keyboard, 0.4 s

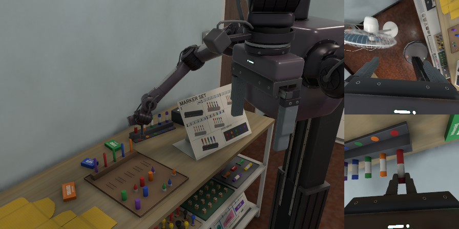R -203 735 1410, -30 53 79, -93 0 -36, 17. L 135 230 428, 0 100 0, -34 0 94, 110. Base. Camera 1647, -1 44 90, 100 1 0

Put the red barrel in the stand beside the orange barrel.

R> f16 w1 x17
